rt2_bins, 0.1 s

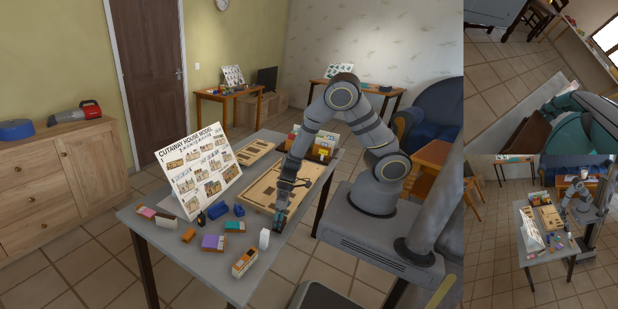R 312 138 29, 0 0 -100, -13 99 0, 59, tips 13 5 105, 20 76 106, 5 76 105. Base. Camera 89 784 637, 51 -73 -46, -81 -58 2

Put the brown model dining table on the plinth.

0 128 128 132 128 128 128 115 128 128 128 128 128 128 128 128 128 128 128 128
